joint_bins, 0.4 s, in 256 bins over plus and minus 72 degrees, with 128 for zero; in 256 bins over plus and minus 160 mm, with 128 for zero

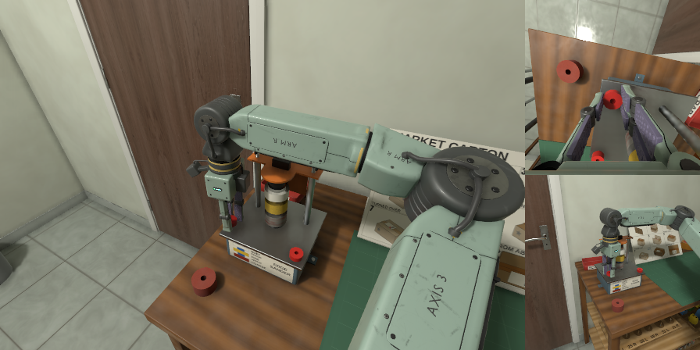R joints 23 110 -80 109 -69 92 -7, 597 255 123, 0 0 -100, 100 9 0, 27. Torso joints 618. Base. Head 22 35. Camera 238 33 544, 76 30 -58, 37 -93 0

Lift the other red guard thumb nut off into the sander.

128 127 125 129 126 126 135 52 127 128 128 128 128 128
